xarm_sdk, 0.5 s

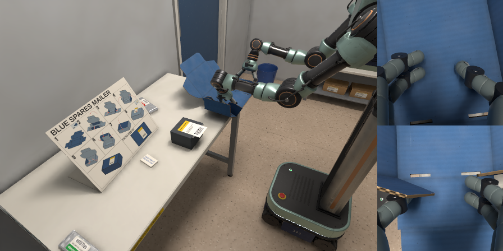R 542 -104 41, 5 49 -87, 100 -3 5, 62, tips 0 -41 146, 12 38 147, -12 38 147. L 560 87 22, -2 -50 -87, -97 23 -11, 37, tips 0 28 145, 12 -27 146, -12 -26 146. Base. Camera 176 1077 750, 43 -64 -64, -86 -51 -6
right.set_servo_cartesian([542.1, -104.1, 41.2, 176.9, -29.7, 90.0])
right.set_gripper_position(417)
right.move_thumb(0.0, -40.9, 145.7)
right.move_index(11.5, 37.9, 146.6)
right.move_middle(-11.5, 38.4, 146.7)
left.set_servo_cartesian([560.0, 86.9, 22.3, -173.0, -29.3, -106.8])
left.set_gripper_position(252)
left.move_thumb(0.0, 27.8, 144.7)
left.move_index(11.5, -27.2, 146.5)
left.move_middle(-11.5, -26.2, 146.2)
base.move(0.0, 0.0, 0.0)

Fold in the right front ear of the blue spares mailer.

right.set_servo_cartesian([525.8, -33.6, 34.4, 176.4, -41.0, 90.7])
right.set_gripper_position(400)
right.move_thumb(0.0, -37.9, 145.7)
right.move_index(11.5, 38.2, 146.7)
right.move_middle(-11.5, 38.0, 146.6)
left.set_servo_cartesian([559.1, 88.1, 13.3, -172.7, -29.1, -107.0])
left.set_gripper_position(264)
left.move_thumb(0.0, 28.7, 145.6)
left.move_index(11.5, -26.7, 146.3)
left.move_middle(-11.5, -27.9, 146.9)
base.move(0.0, 0.1, 0.0)
